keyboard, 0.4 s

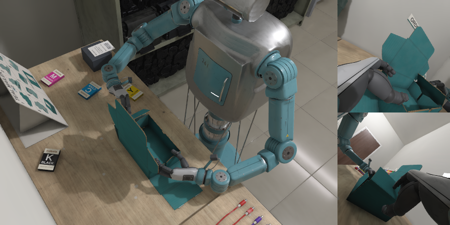R -114 1086 871, 29 64 -71, 24 -77 -59, 36, tips 15 11 124, 15 82 125, 6 43 74. L 45 1090 668, -60 14 79, 80 12 59, 64, tips 20 -7 125, 21 -86 125, 7 -87 125. Base. Camera 1169, 4 77 63, 100 -5 0

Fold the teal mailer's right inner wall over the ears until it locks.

R> d17 r4 s26 i2 j1 L> x1
